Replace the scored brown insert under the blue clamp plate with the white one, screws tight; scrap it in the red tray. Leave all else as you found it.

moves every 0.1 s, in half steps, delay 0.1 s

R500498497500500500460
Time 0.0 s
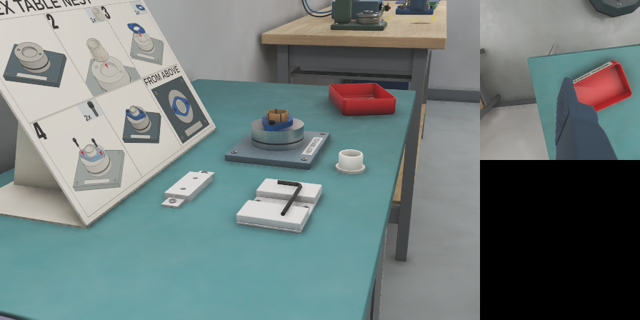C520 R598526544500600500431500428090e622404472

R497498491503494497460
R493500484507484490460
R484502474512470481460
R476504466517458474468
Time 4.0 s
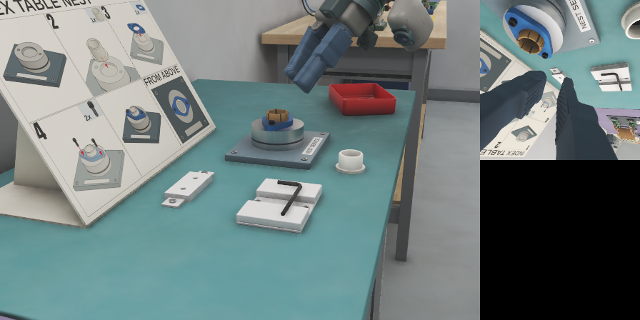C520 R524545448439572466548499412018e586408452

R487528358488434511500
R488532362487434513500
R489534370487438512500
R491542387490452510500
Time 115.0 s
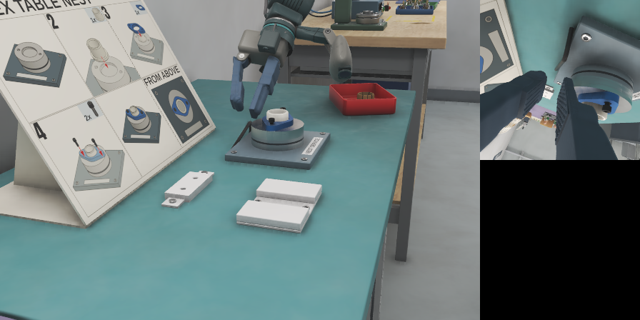C520 R506561472467568435593512466018e574445470

hold
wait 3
R500498498
hold
hold
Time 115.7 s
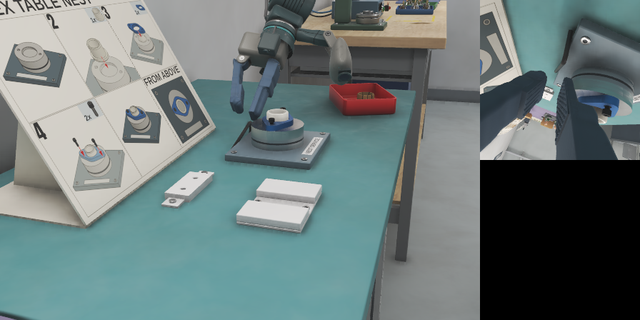C520 R506561471467569435593512465018e574445470

hold
R502504498
R502512498502500500500
R500520498
R498520500
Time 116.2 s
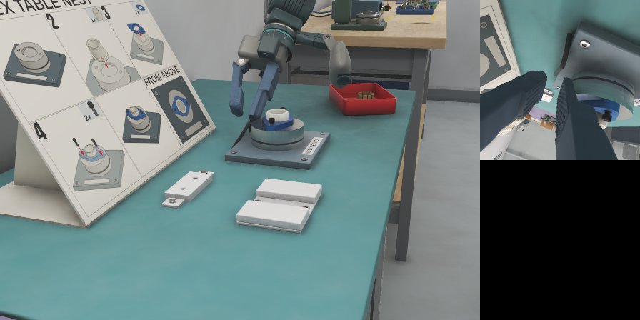C520 R506564471467569436593512465018e573447470

R498518500
R498512500500502500500
R500508498
R500506498
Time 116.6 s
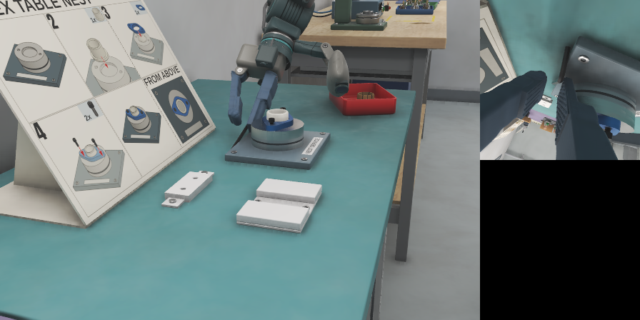C520 R505567472467569436593512465018e573450471

hold
hold
hold
R500498500500500500494
R498498500500500500482
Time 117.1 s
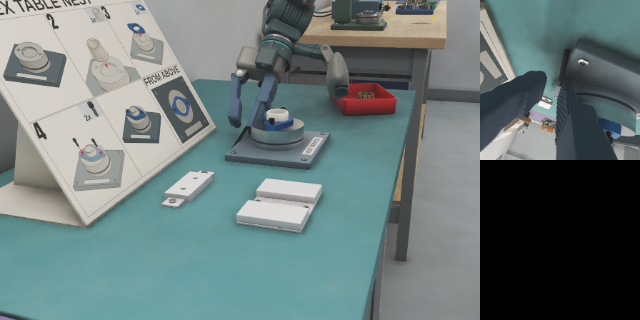C520 R505568472467569436593512464018e572451471

hold
hold
hold
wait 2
R502494500
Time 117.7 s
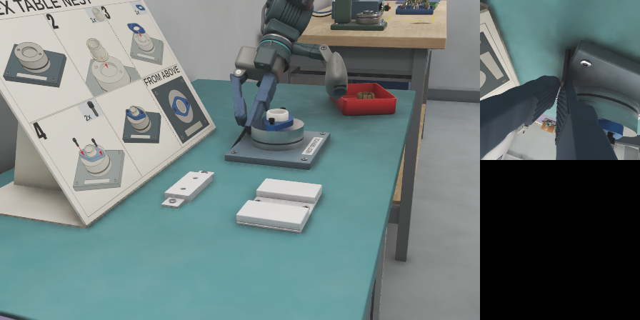C520 R504568472466569436593512464003e572451471

R502486500
R502468500
R500452498
R500436498
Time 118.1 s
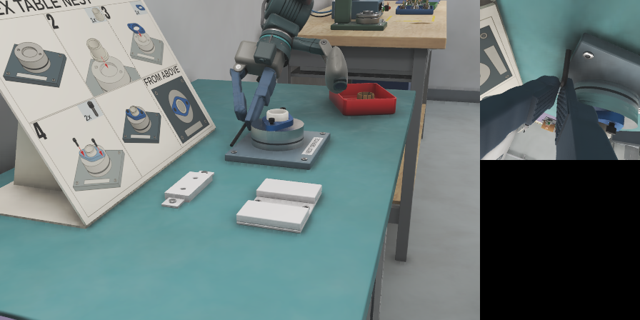C520 R504564472466569436593512464003e573449471

R501428494498502500500
R503432485492512502500
R503442470486524501500
R505456457478538504500
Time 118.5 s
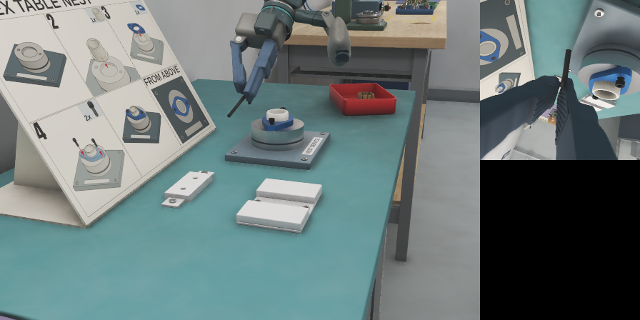C520 R504551470463567436590511459003e575438468

R508464447472546503500
R510472441467552505500
R509476440467554503500
R510480444470552503500
